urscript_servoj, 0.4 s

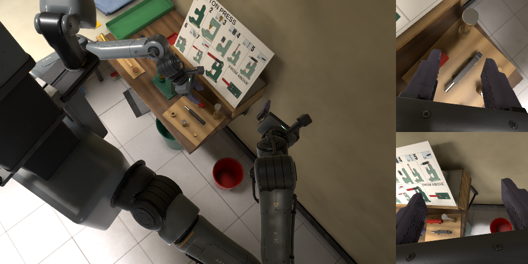R joints -31 77 65 138 -74 -9 -44, 443 -393 488, 80 13 -59, -4 -97 -26, 94. L joints 57 17 -67 88 -64 -26 -108, 512 -74 185, 20 -49 -85, -92 -39 1, 52. Torso joints 516. Base. Camera -13 -372 1310, 32 17 -93, 54 -84 3
servoj([-0.5456, 1.3433, 1.1420, 2.4153, -1.2844, -0.1575, -0.7607]) # right
rq_move(0) # right
servoj([0.9948, 0.3003, -1.1734, 1.5308, -1.1208, -0.4570, -1.8880]) # left
rq_move(113) # left
set_torso([0.516])
set_base([0.000, 0.000, 0.0000])

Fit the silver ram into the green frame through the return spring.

servoj([-0.5455, 1.3419, 1.1422, 2.4157, -1.2839, -0.1560, -0.7615]) # right
servoj([1.0419, 0.1194, -1.2351, 1.2484, -1.0319, -0.3706, -2.0727]) # left
set_base([0.000, 0.000, -0.0001])
